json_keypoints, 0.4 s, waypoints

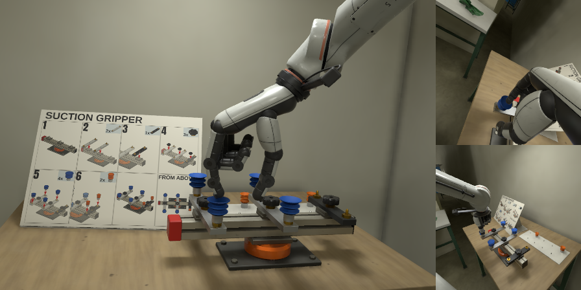R 467 58 179, 0 1 -100, 64 77 0, 29, tips 21 32 176, 21 102 178, 9 61 105, -14 58 93, -31 55 84. Base. Camera -34 497 363, 78 -60 -16, -60 -80 6
{"arm": {"points": [467.1, 57.6, 298.6, 451.4, 39.7, 178.5, 482.4, 77.2, 178.7], "thumb": [20.9, 31.5, 176.5], "index": [21.2, 101.6, 178.4], "middle": [9.2, 61.4, 105.4], "ring": [-14.0, 57.6, 93.3], "little": [-30.7, 55.3, 84.4]}, "base": [0.0, 0.0, 0.000]}

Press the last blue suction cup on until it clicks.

{"arm": {"points": [466.7, 57.9, 282.9, 450.4, 39.4, 162.9, 481.3, 76.9, 162.8], "thumb": [21.0, 31.4, 176.5], "index": [21.0, 101.0, 178.4], "middle": [9.1, 61.6, 105.8], "little": [-30.4, 55.1, 84.5]}, "base": [0.1, 0.1, 0.000]}
